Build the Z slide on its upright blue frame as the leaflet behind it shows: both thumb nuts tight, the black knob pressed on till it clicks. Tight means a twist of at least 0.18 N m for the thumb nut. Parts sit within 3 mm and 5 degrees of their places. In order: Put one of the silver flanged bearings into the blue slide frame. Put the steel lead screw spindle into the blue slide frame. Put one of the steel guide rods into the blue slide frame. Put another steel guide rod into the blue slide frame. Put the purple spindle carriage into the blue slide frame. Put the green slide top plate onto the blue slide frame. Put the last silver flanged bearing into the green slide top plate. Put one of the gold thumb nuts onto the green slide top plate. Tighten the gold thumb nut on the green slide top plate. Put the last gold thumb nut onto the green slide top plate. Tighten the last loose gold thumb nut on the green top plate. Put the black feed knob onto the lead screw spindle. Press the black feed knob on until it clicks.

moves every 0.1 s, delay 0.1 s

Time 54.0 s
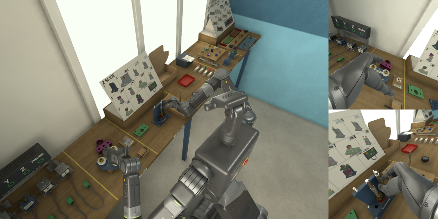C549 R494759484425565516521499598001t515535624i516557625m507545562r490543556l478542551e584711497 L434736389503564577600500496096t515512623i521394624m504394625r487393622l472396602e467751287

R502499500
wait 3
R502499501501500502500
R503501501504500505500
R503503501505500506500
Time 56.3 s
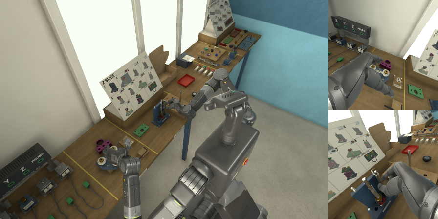C549 R495760485421558520521494598001t516536624i516557625m507545562r490543556l478542551e584711497 L434736389503564577600500496096t515512623i521394624m504394625r487393622l472396602e467751287

hold
R501500500499500500500
R500501499497500499500
R500502498496500498500
R500503498497500498500t501511497
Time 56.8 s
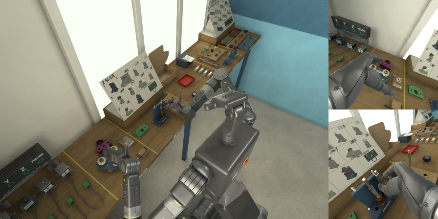C549 R495760485421558519521496598001t516536624i516557625m507545562r490543556l478542551e584711497 L434736389503564577600500496096t515512623i521394624m504394625r487393622l472396602e467751287

R500504499498500498500
R500505500
R501499500500500500500
hold
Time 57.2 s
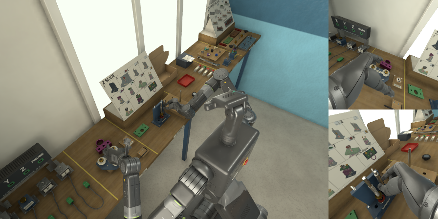C549 R495762484422561518521498598001t517535624i516557625m507545562r490543556l478542551e584711497 L434736389503564577600500496096t515512623i521394624m504394625r487393622l472396602e467751287

hold
hold
hold
hold
R501497500
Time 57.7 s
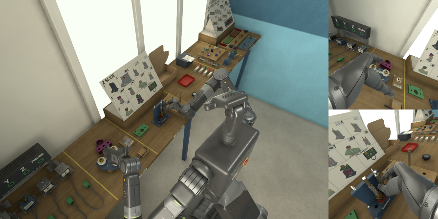C549 R495761484422560518521498598001t516535624i516557625m507545562r490543556l478542551e584711497 L434736389503564577600500496096t515512623i521394624m504394625r487393622l472396602e467751287

R501495500
R500495500499500500500
hold
R501498501
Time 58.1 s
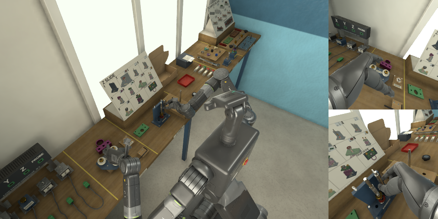C549 R495760484422561517521499598001t516535624i516557625m507545562r490543556l478542551e584711497 L434736389503564577600500496096t515512623i521394624m504394625r487393622l472396602e467751287

hold
hold
R502499500
R503500500500500499500
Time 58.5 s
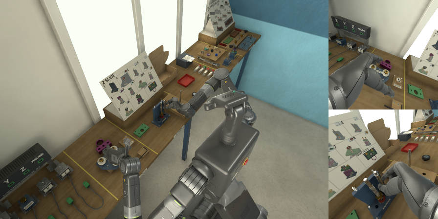C549 R495760484423561517521499598001t516535624i516557625m507545562r490543556l478542551e584710497 L434736389503564577600500496096t515512623i521394624m504394625r487393622l472396602e467751287

R504501501499500499500
R503503501
R502504501
R502506500
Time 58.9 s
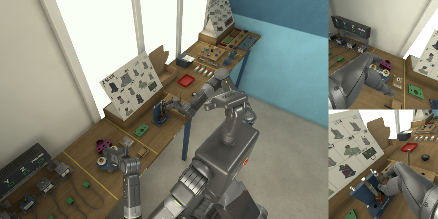C549 R496761484423562517521500598001t516535624i516557625m507545562r490543556l478542551e585711497 L434736389503564577600500496096t515512623i521394624m504394625r487393622l472396602e467751287

R501506500t500511496
R501506500
R501505501
R501505500
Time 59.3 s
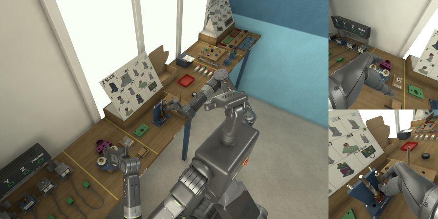C549 R496764484423562516521500598001t515535624i516557625m507545562r490543556l478542551e585712497 L434736389503564577600500496096t515512623i521394624m504394625r487393622l472396602e467751287

R501505500
R502505500
R502505500
R501498500
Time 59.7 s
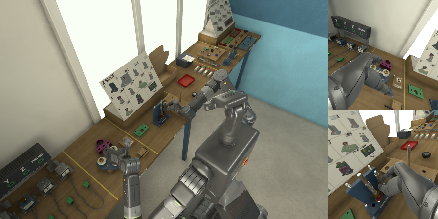C549 R495766484423562517521500598001t516535624i516557625m507545562r490543556l478542551e584713497 L434736389503564577600500496096t515512623i521394624m504394625r487393622l472396602e467751287

hold
R501497501
hold
R502497500
